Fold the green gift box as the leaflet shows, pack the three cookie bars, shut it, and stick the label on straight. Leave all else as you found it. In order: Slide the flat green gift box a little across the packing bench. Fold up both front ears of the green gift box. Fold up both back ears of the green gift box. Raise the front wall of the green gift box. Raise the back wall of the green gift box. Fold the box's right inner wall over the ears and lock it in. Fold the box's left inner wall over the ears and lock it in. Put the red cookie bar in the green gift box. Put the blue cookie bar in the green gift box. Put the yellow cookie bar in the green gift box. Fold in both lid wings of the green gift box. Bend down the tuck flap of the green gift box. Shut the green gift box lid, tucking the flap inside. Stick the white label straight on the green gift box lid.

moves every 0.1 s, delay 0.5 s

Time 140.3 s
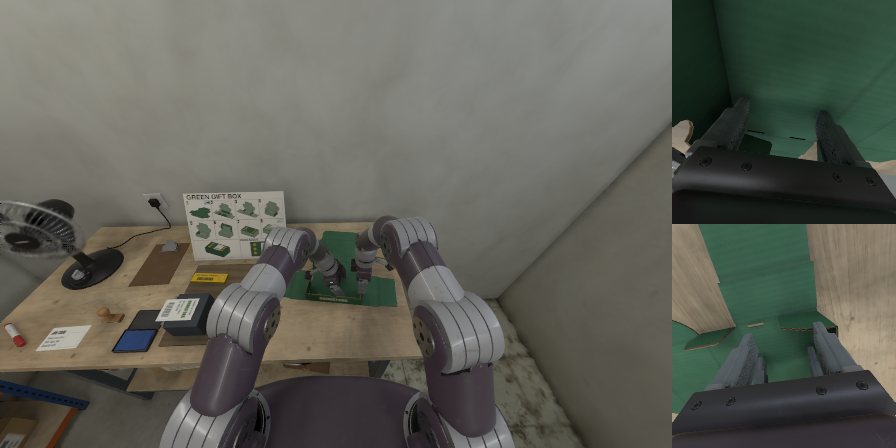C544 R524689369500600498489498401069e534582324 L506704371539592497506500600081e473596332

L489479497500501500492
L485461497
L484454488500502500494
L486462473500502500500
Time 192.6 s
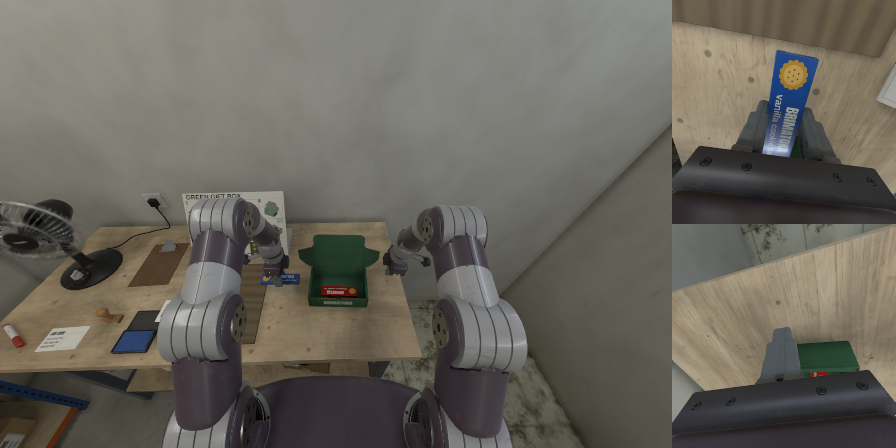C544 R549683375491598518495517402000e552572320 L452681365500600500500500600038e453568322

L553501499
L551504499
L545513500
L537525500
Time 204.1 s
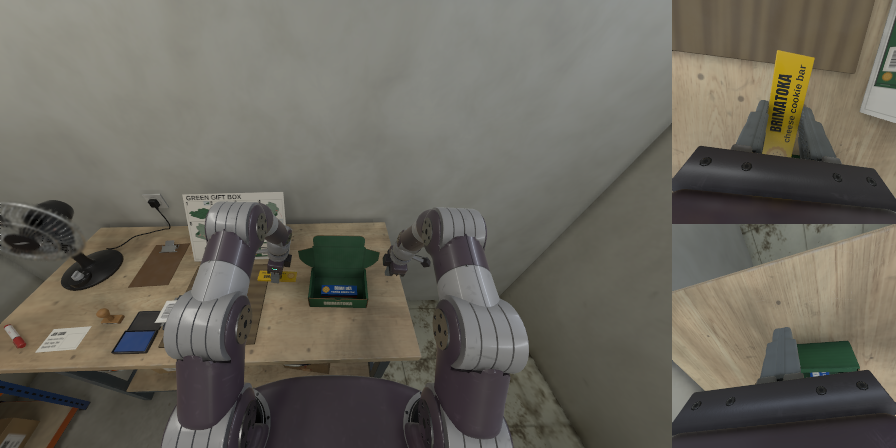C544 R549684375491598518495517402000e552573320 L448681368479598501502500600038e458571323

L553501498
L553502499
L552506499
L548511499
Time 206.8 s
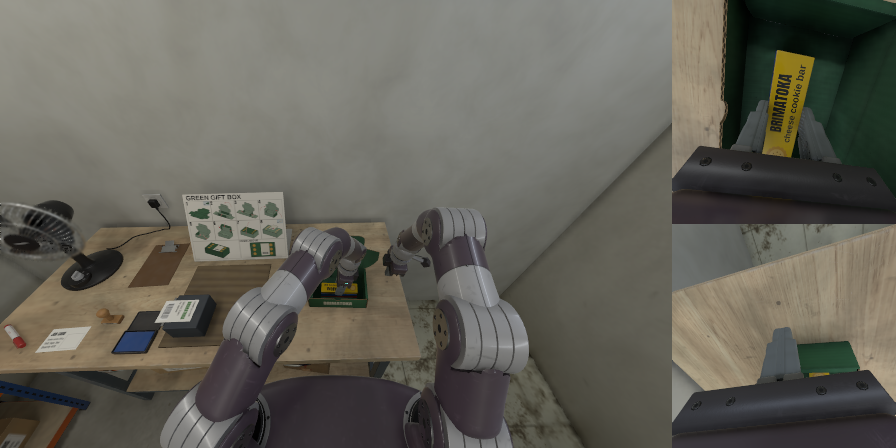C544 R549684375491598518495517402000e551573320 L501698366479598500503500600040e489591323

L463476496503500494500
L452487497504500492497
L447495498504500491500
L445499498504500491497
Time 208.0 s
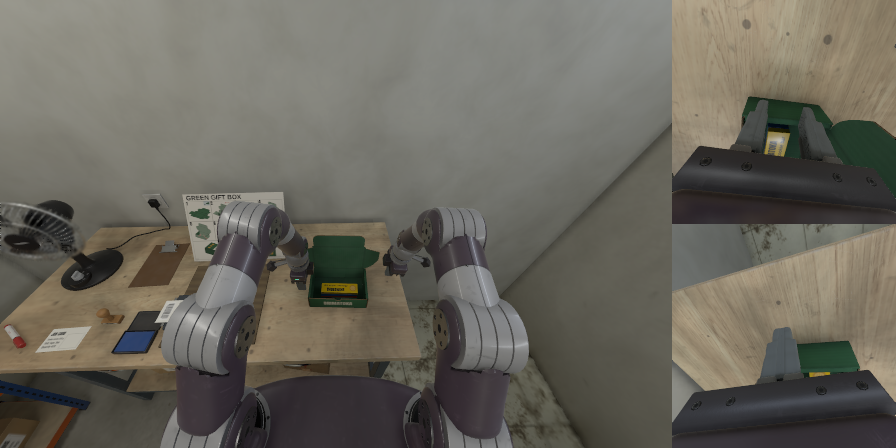C544 R549683375491598518495517402000e552573320 L460685367505599513501487599040e456570321

hold
L501499498500500501497
L500499499
L500499499500500500497
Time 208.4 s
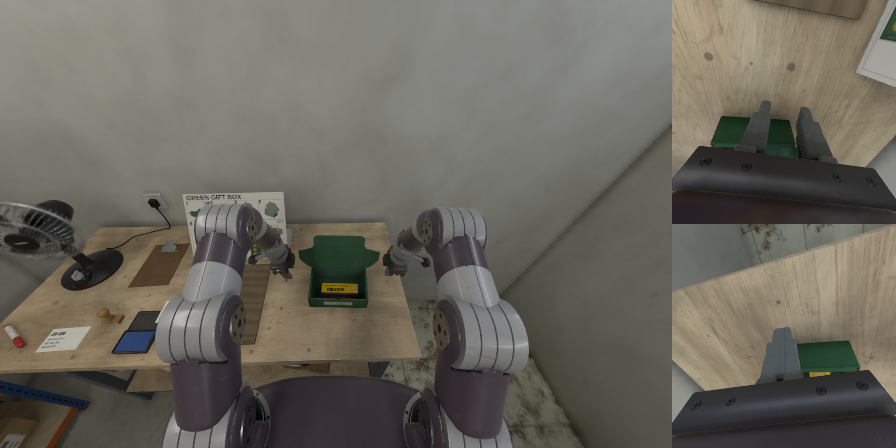C544 R550684375491598518495517402000e552573320 L453686376512598516501483599034e449574323

L500499499
L500499499500500500497
hold
L500499499500500500497
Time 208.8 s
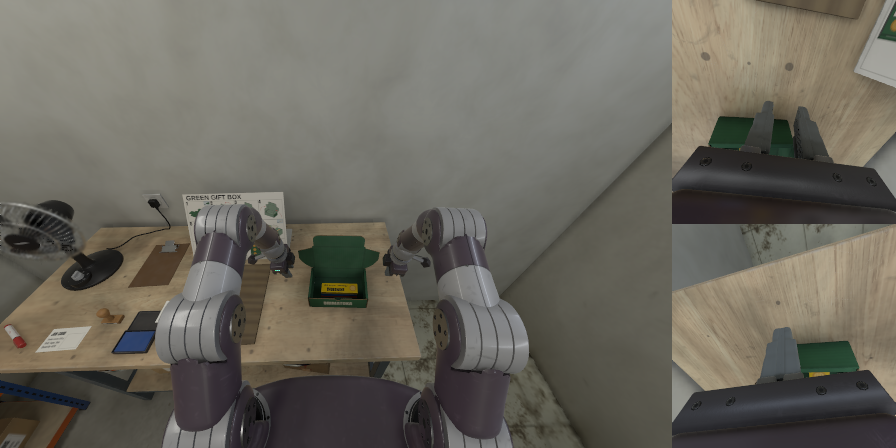C544 R549684375491598518495517402000e552573320 L453685376511598517501483599028e450574323

hold
L500499499500500500497
hold
L500499499500500500497
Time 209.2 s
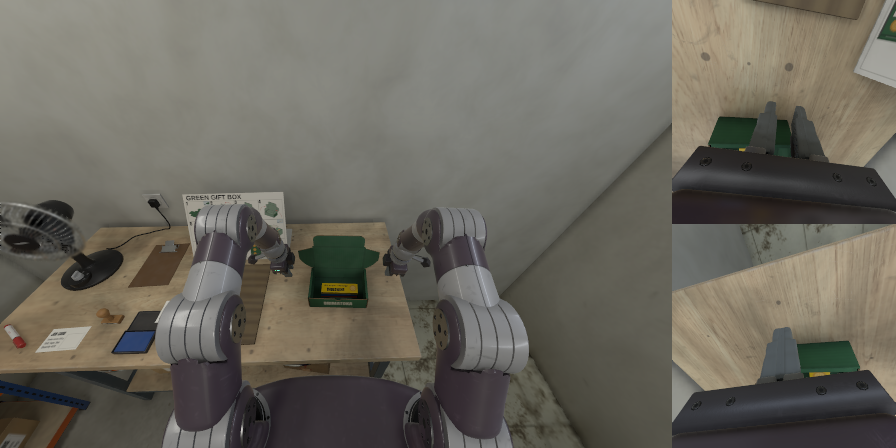C544 R549684375491598518495517402000e552573320 L453685376511598517501483599022e450574323

hold
L500499499500500500497
hold
L500499498500500500497
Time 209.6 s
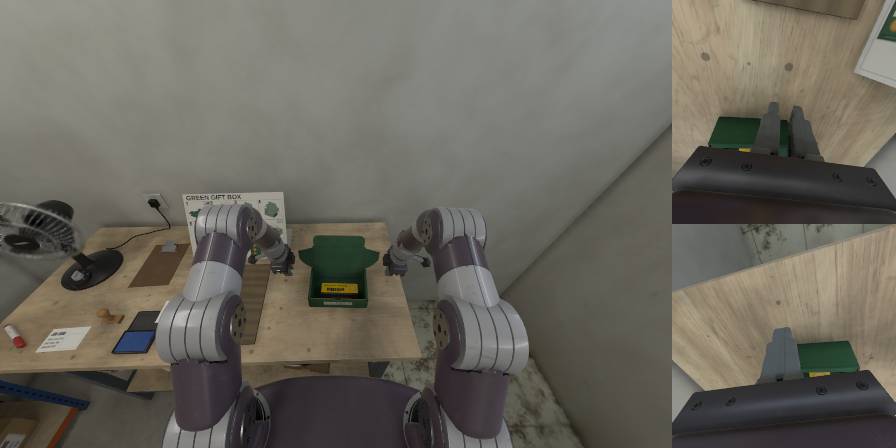C544 R549684375491598518495517402000e552573320 L453685376511598517501483599016e450574323

hold
L500499499500500500497
R500494499e500501500 L500494499e500495503
R500486499e500487501 L500486499e500486502
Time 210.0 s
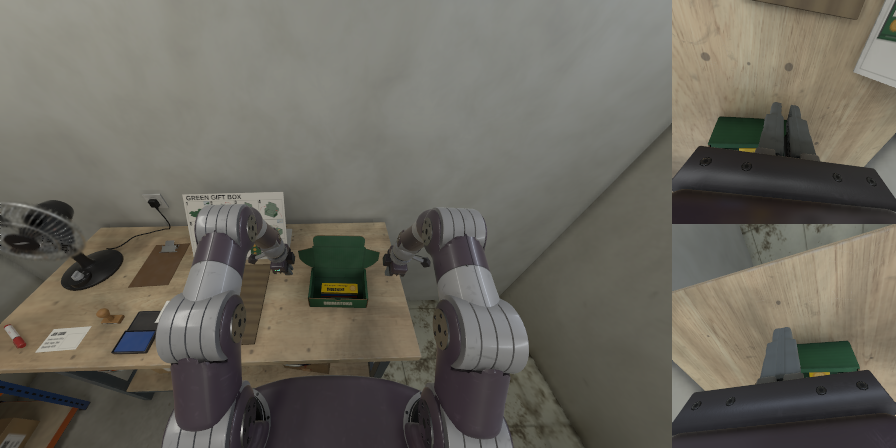C544 R549684375491598518495517402000e552573320 L453685376511598516501483599009e450574323

R500477499e501477503 L500478499e500479502
R500474499e501474503 L500473499e500475501
R500474498e500475501 L500474498e500475501
R500476498e500478501 L500476499e500478501
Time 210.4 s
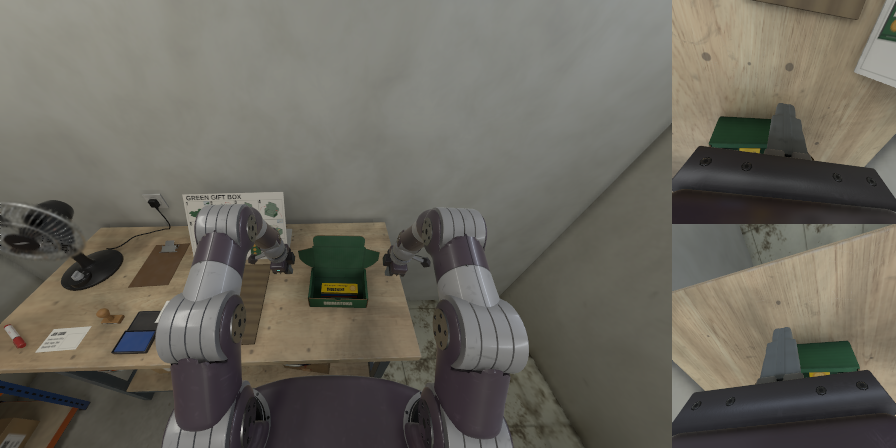C544 R549684375491598518495517402000e552573320 L453685376511598516501484599000e450573324

R500482499e500484501 L500483499e500484501
R500491499 L500491499
hold
hold
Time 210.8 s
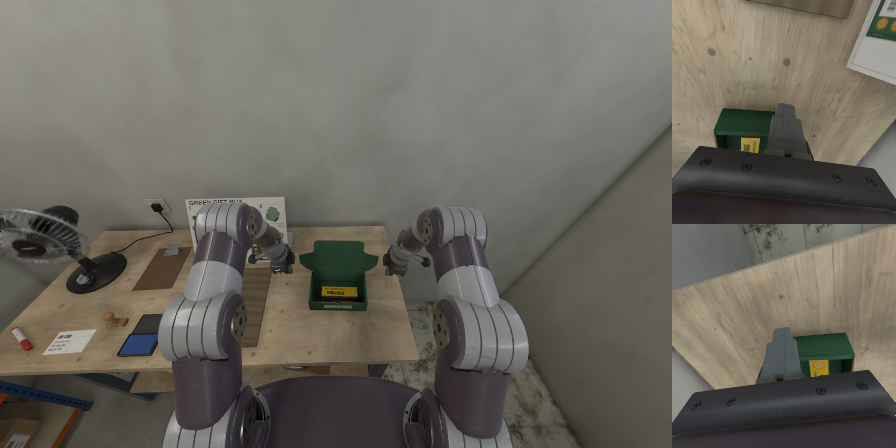C544 R549683375491598518495518402000e552573320 L453684376511598516501483599000e450572324

hold
hold
R495498513493499501527 L505497512493501500527
R490496526486499502533 L511495524487502500533
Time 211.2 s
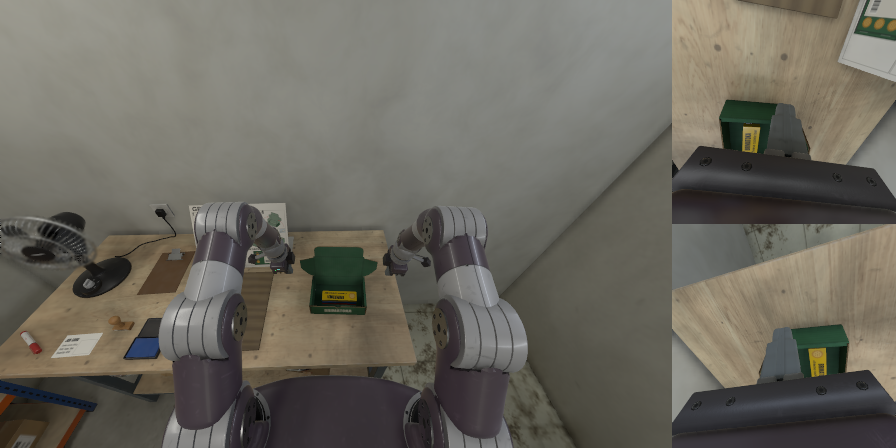C544 R549683375491598518495517402000e552573320 L453685376511598516501484599000e450573324

R484497526487499503500 L517496523488502498500
R478499516492499505500 L524498514493501495500
R473498505497499507500 L528497503497501493500
R473496498500500508500 L527496497499501493500
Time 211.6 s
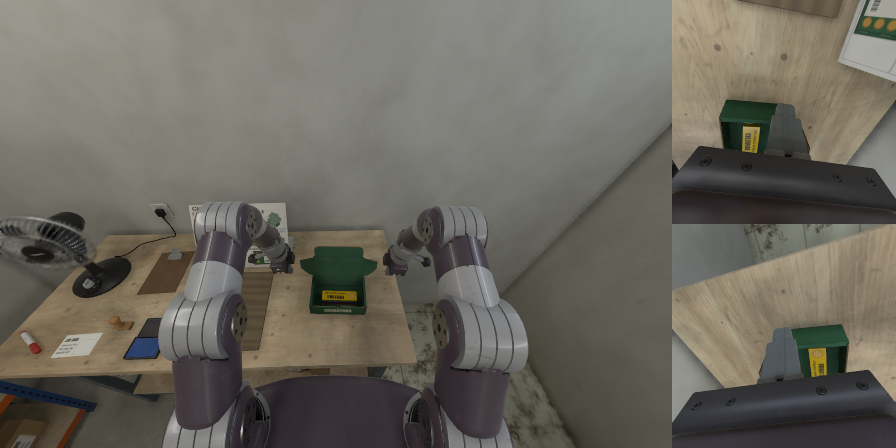C544 R549682377490598514495514401012e552574323 L454684379512598513501487599005e450574326

R483497497 L517497495500500495500
L506499498
R499500501
hold
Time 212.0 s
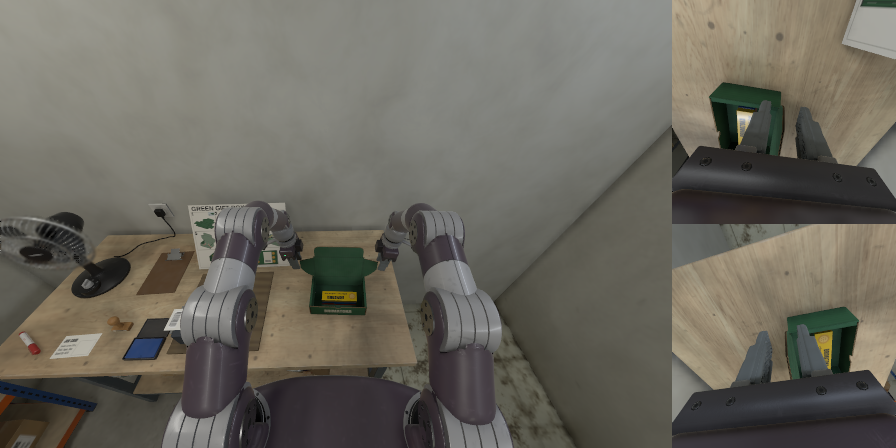C544 R540682383483599500497499400033e549582327 L464683384517599500503500600033e454581329

hold
R500499497500500500497 L500499498501500500497
hold
R500498498501500500497 L500499498500500500497
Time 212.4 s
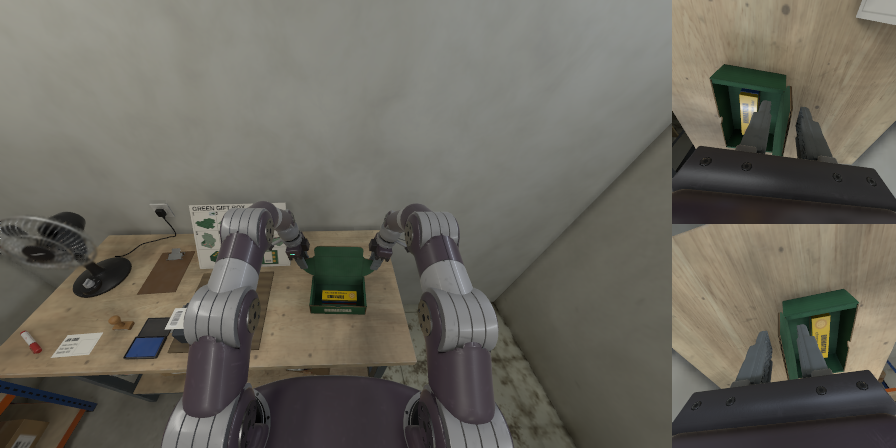C544 R535681384479598501497500400033e547583329 L468683385521598499503500600033e455582331

hold
R500499500500500500497 L500499499500500500497
hold
R500499499500500500497 L500499499500500500497
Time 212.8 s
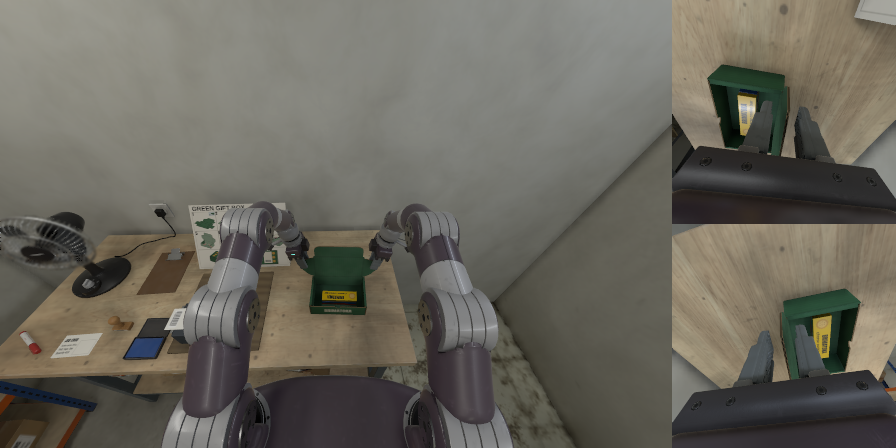C544 R535682384479598501497500400030e547583328 L468683384521598500503499600030e455582331

hold
R500499498500500500497 L500499498500500500497
hold
R500499499500500500497 L500499499500500500497
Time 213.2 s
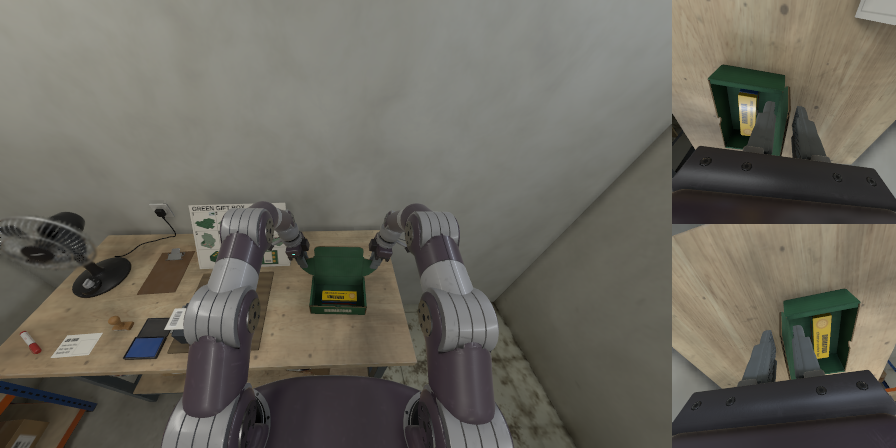C544 R535682384479598501497500400024e547583328 L468683384521598500503499600024e455582330

hold
R500499499500500500497 L500499499500500500497
hold
R500499498500500500497 L500499499500500500497
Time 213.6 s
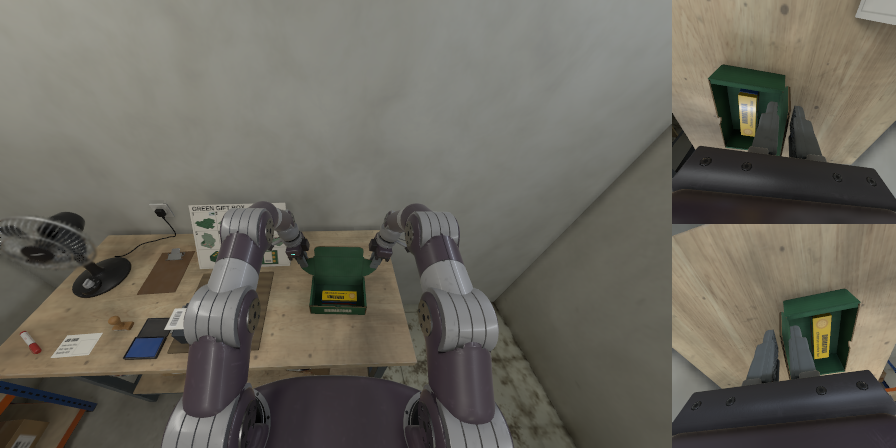C544 R535682384479598501497500400018e547583328 L468683384521598500503500600018e455582331

hold
R500499499500500500497 L500499499500500500497
hold
hold
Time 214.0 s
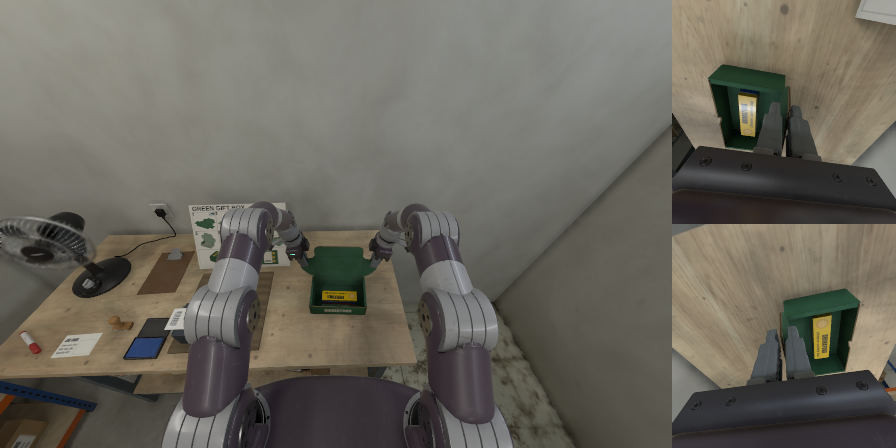C544 R535682384479598501497500400012e547583328 L468683384521598500503500600012e455582331

L500499498501500500500
L500499498501500500497
hold
hold
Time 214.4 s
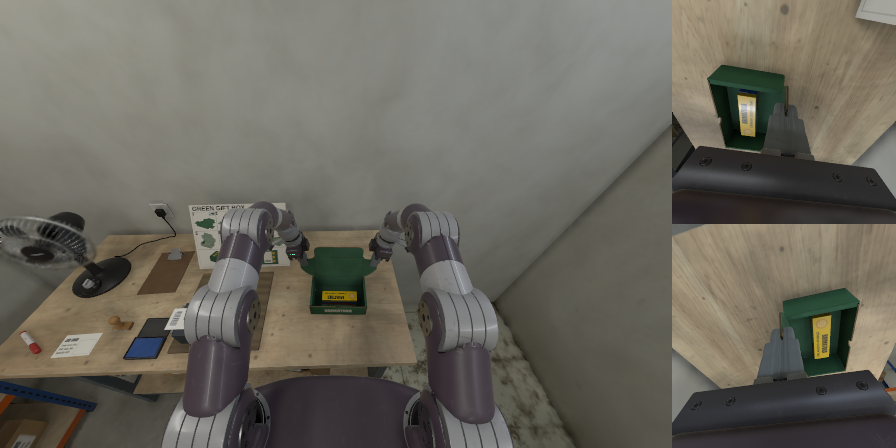C544 R535682384479598501497500400003e548583328 L468683385521598499503500600002e455582331

L500499499500500500507
R500499498500502500500 L500499499500498500500
R499499494500514500500 L500499495501486500500
R498499491500527500500 L501499491501474500500
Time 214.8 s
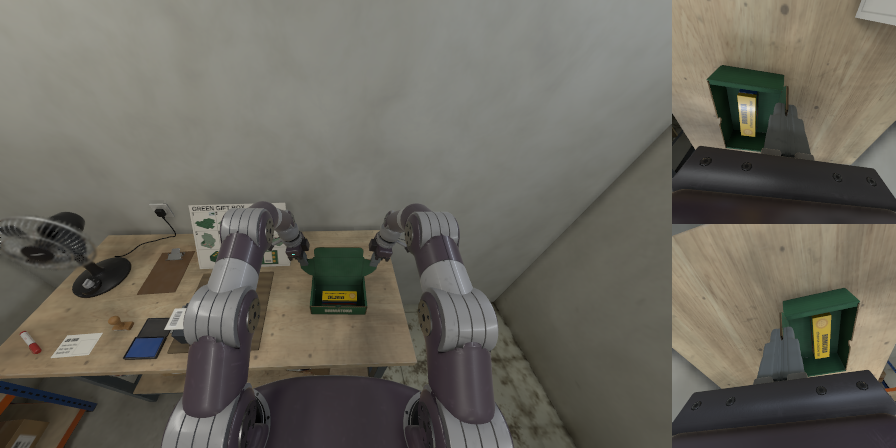C544 R535682384479598501497500400003e548583328 L468683384521598500503500600002e455582331

R497499489500533500500 L502499489500468500500
R496499489500534500500 L504499489499467500500
R495499490500534500500 L505499490499466500500
R494499491500534500500 L506499491500466499500
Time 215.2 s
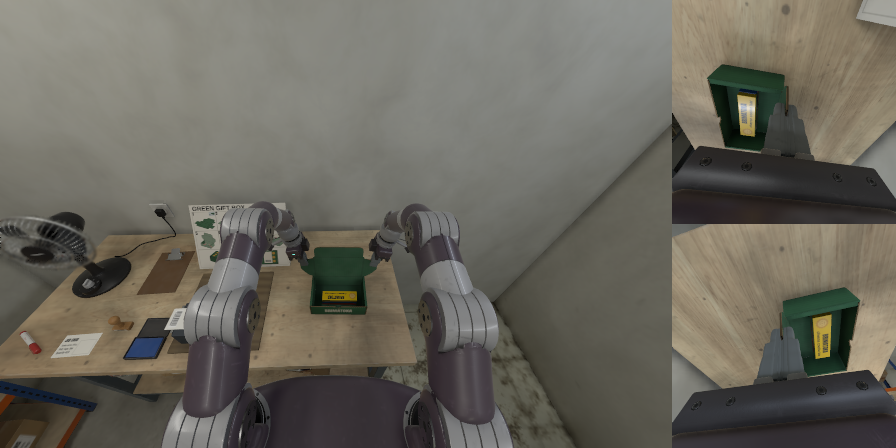C544 R535682383479598503489500401003e547582327 L468683384521598501495500600002e455581330

R493499492499533500500 L507499491500466499500
R492499493499533500500 L507499492499466499500
R491499494500534500500 L507499493499466500500
R491499495500534500500 L508499494500466500500
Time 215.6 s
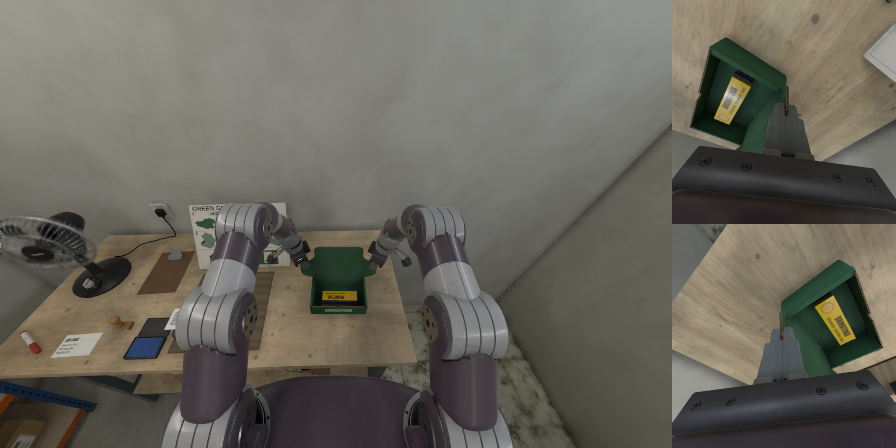C544 R534682380483598513443501418003e545576324 L469683380518598511449499586002e457575326

R492499496500534500500 L509500495500466499500
R491499497500534501500 L509500497500466499500
R491499498500535501500 L509500498500465500500
R492499499500533500500 L508499498500467500500
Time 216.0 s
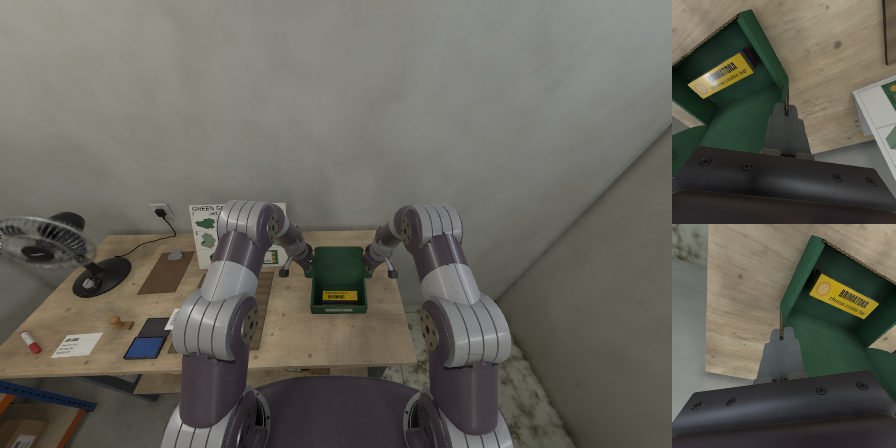C544 R530682377492598520408500460003e541572321 L473683377509598519411500546002e461571323

R496499499500521500500 L504499498500479499500
R499499499500509500500 L500500498500491499500
hold
L498499498500499500507
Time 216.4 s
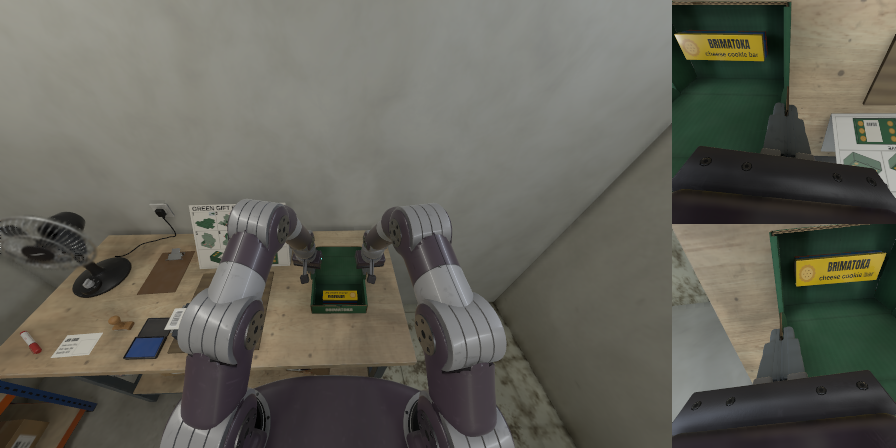C544 R526682376500598521400499502003e535572320 L476683376501598522400500505003e467571322

hold
hold
R508499497499496503524 L493500498498503497523
R514499497498492507540 L487499498498508493540
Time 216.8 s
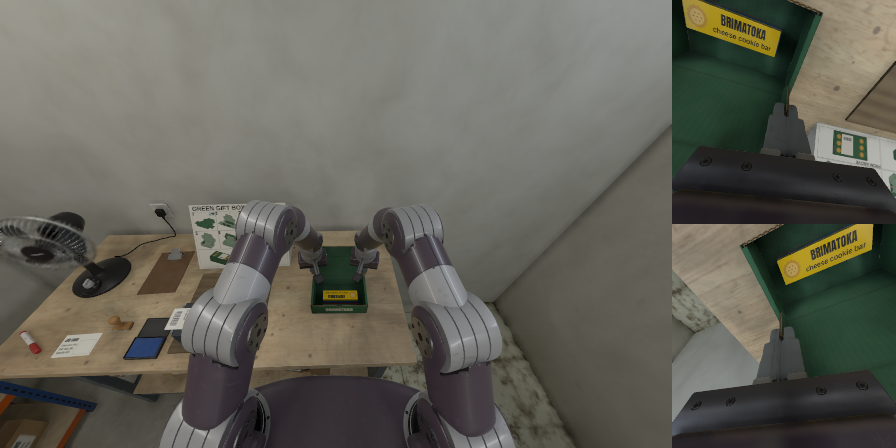C544 R524682376504598521402499520003e533572320 L478683376498598522401501487003e469571322

R515498497499490509537 L485498498498511491527
R513496497499490509513 L487495499499511491512
R508486498499493506500 L491486499499507494500
R505476500500496504481 L495477500499503497481
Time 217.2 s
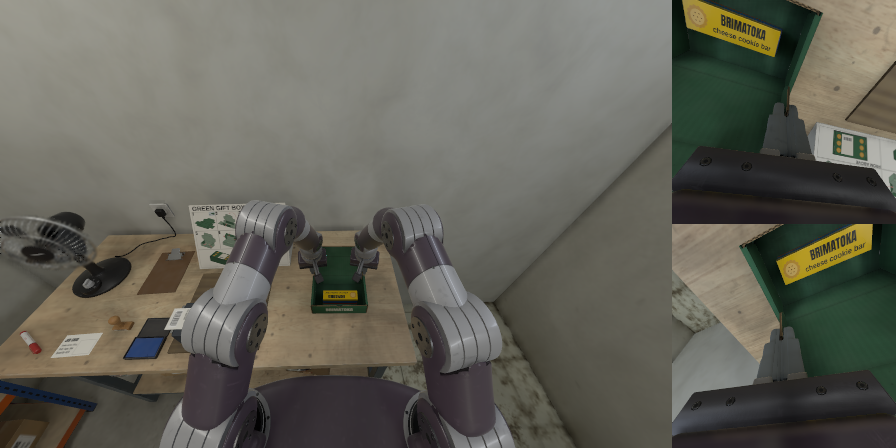C544 R526682376502598520402498518017e534572320 L477683376500598521401502489027e468571322

R508479506499498506500 L492479506498502494500
R514489513497499510462 L488488513497501490460
R514503517496499514500 L487501519496501486500
R511513518496499517486 L490512519495502484486
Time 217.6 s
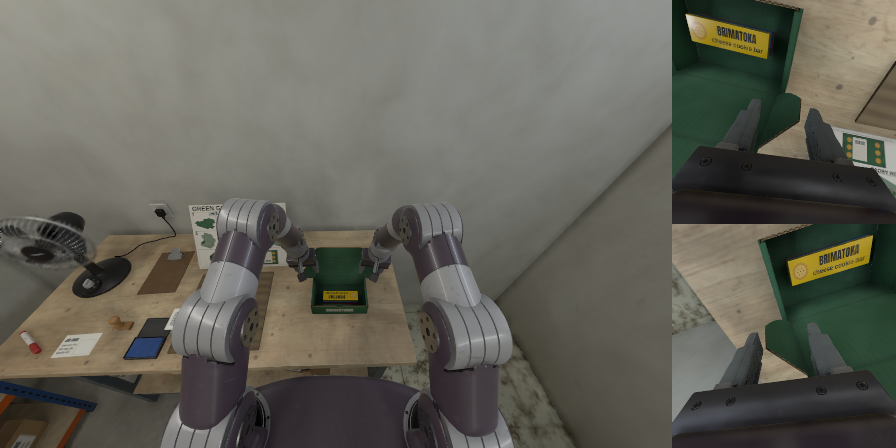C544 R531679375488598518401487505057e542570320 L472681375514597518401514502055e459569322

R504520512497499517500 L497520513496502483500
R498521505498499515500 L503522505497501485500
R496513499499500509500 L503514499499500491500
hold
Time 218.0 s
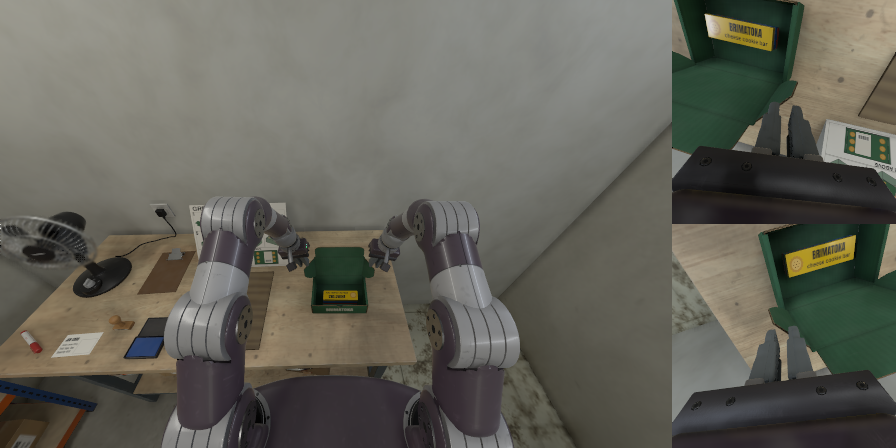C544 R536675382471595514405470503000e549572322 L467676382530595512405530503000e452571325

R500499497
hold
hold
hold
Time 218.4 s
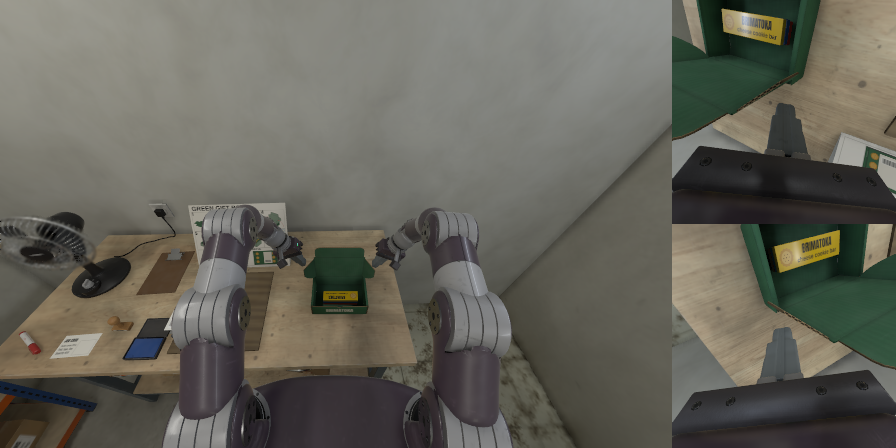C544 R536682383455589510411454503000e556583327 L467684384546588508411546503000e446583330

R500500500 L501500500
R500500500 L501500499
hold
hold
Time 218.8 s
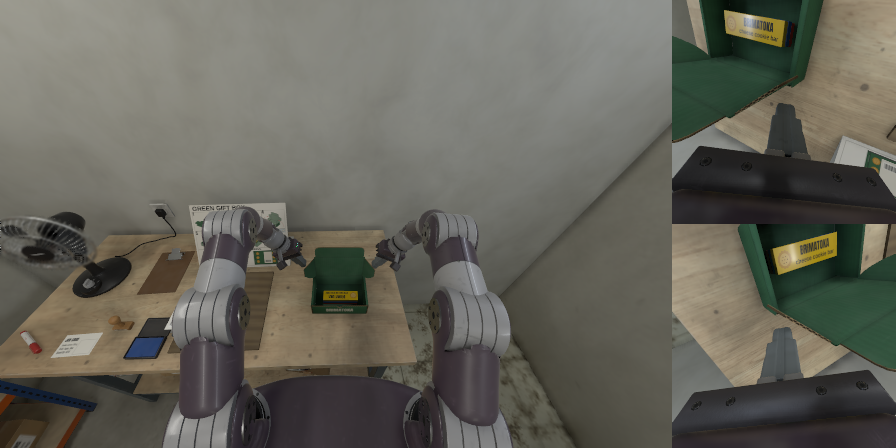C544 R536682384455589511411454503000e556583328 L467684384546588508411546503000e446583331

hold
R493499500500498500500 L508499498500499500500
R486499501500497500500 L515499498500498500500
R484499499 L517499496
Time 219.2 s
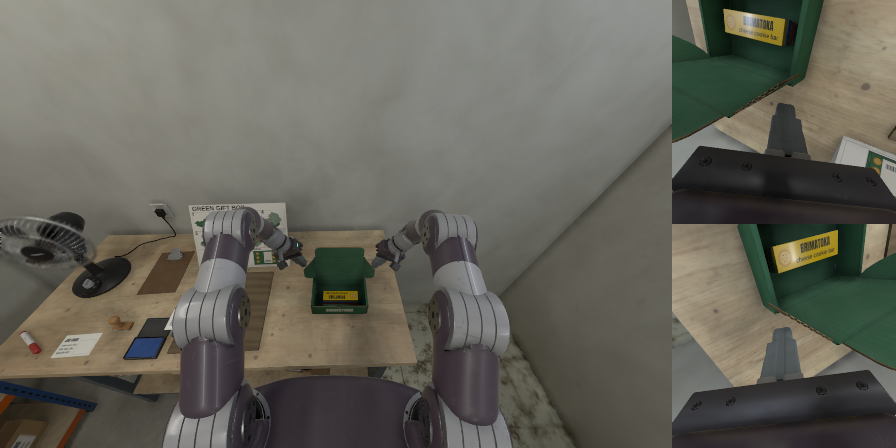C544 R536683384455589511411454503000e556584328 L467684384546588508411546503000e446583330

R486499497 L514499495
R488499496 L513499495
R489499496 L511499496
L508499498
L505499498
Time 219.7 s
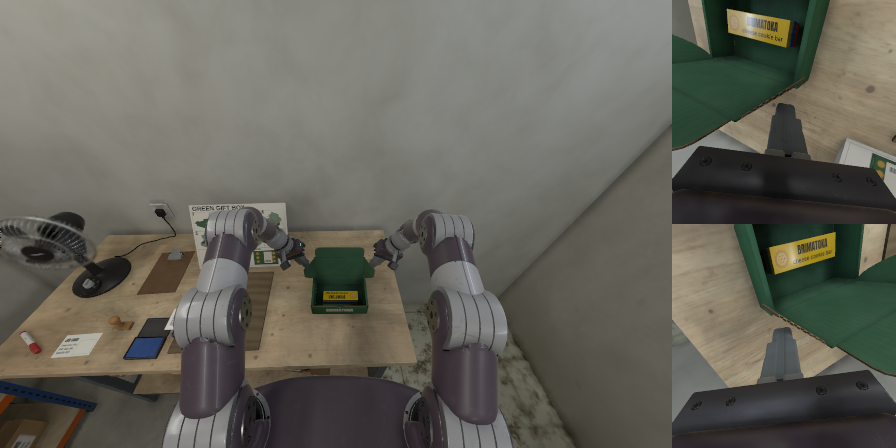C544 R532683385455589509411454501000e554584328 L471684384546589509411546502000e449582330

hold
hold
R496502488 L503501488
R496504478 L503504478
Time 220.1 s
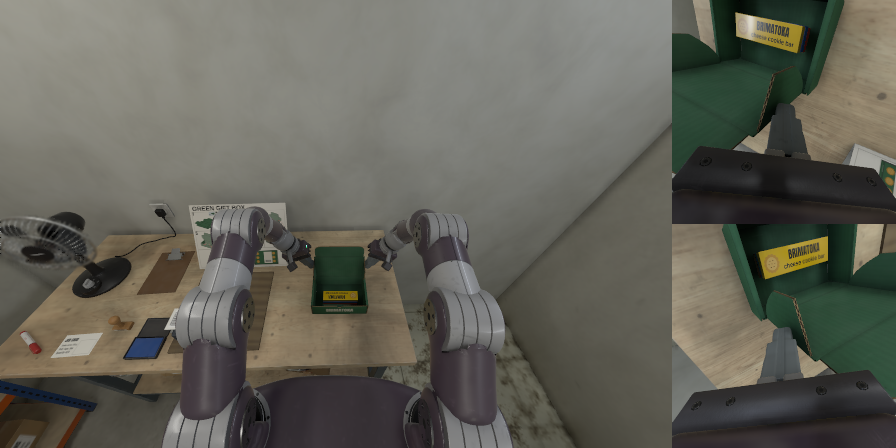C544 R528683384455589509411455501000e552583328 L475684383545589509411545501000e451581330

R496509471 L503509471
R495513469 L503513470
R495518471 L504518472
R494521473 L504521475
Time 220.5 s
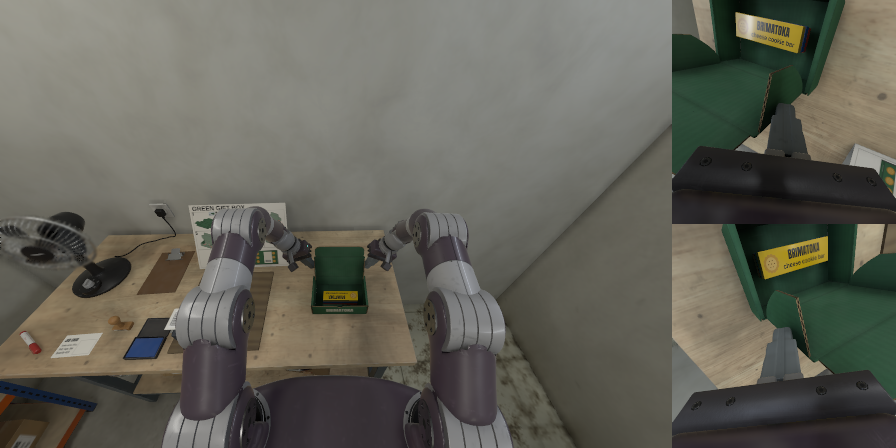C544 R529683382455589510411455501000e552582327 L475684381545589510411545501000e451580329

R494524476 L504524478
R494524480 L504524482
R495516487 L504516488
L504507494499500499500
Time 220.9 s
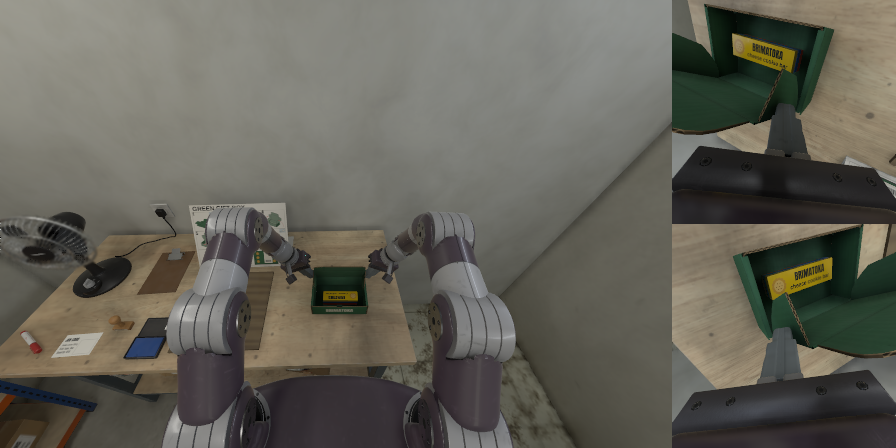C544 R529688371455589511411455501000e552580325 L475689370545589510411545502000e451579328

hold
hold
R502499499 L496496498501501499500
R508497503499499502500 L489490498502501500500
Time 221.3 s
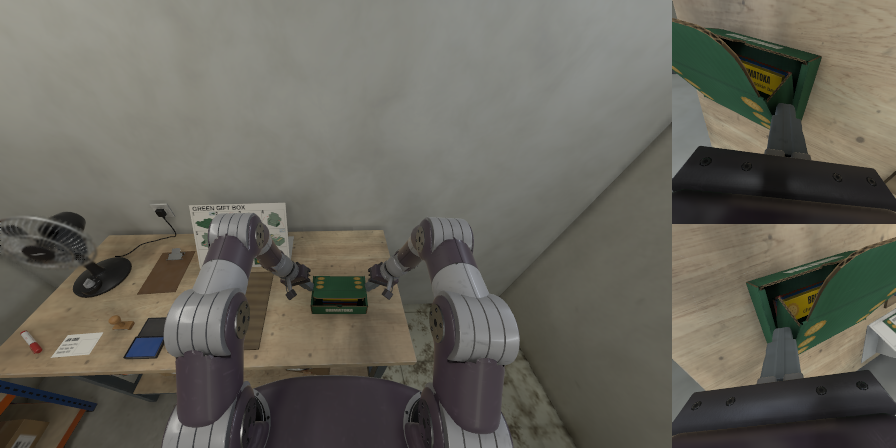C544 R528695365455589510411455501000e552583324 L475696364545589510411545501000e450582327

R512493518499499503500 L485474498505500502500
R513491533499498503500 L485458498507500503500
R510493542499498503500 L492449499508501504500
R504499546499499503500 L500446501508501504500
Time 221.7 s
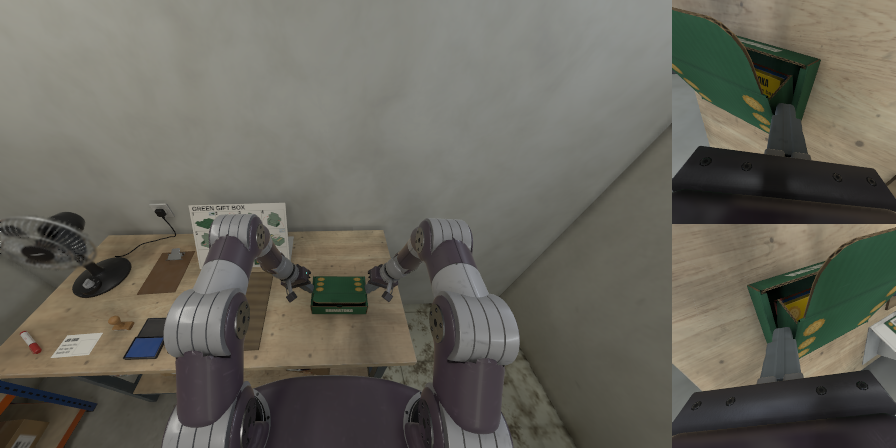C544 R529695364455589510411455501000e552583324 L475696363545589510411545502000e450582326

R492510543499499504500 L508445502508501504500
R480520537500499503500 L515447503508501503500
R470526524501499502500 L529458502506501502500
R464527511 L542471501504501502500
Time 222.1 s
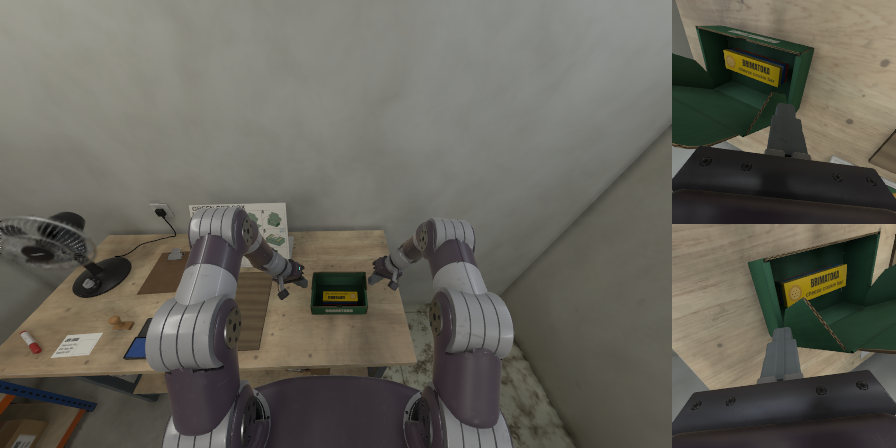C544 R533692377451587507413451499000e557589329 L469681363541589518409541506000e448569318

R467524501 L551485500
R474518495501501501500 L555494500
R485510491 L557499499
R494503489 L557500499
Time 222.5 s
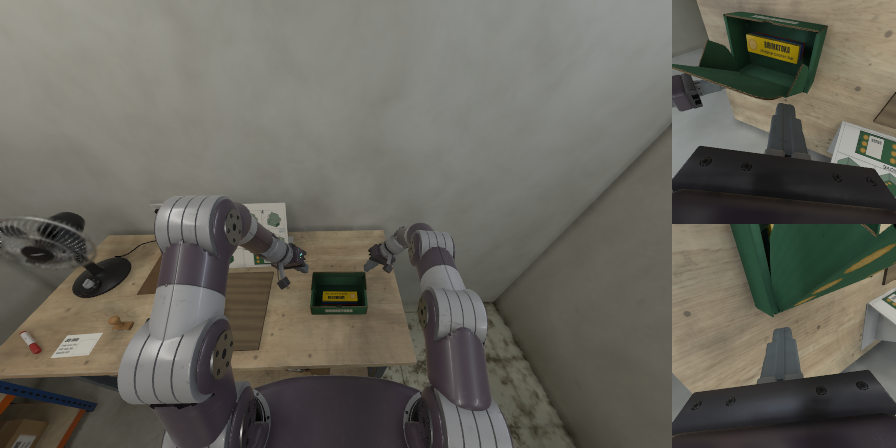C544 R525701392447585504415447498000e553607335 L479659365537589528407535512000e454554305

R499499492 L553499499
L545499499
R500499498 L527499499
hold
